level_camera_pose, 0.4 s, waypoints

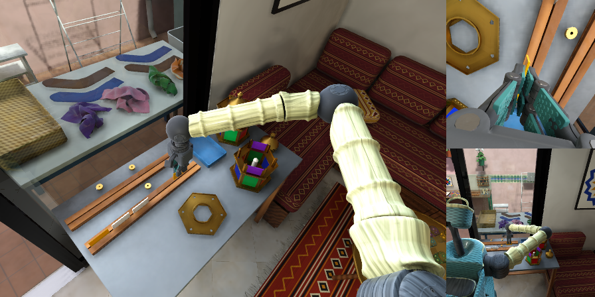R -62 806 535, 0 100 0, -74 0 67, 2. Base. Camera 948, 10 77 63, 99 -13 0
R485701384500600500426500567002 B500500500

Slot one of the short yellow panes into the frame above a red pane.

R516688401501600500427501568000
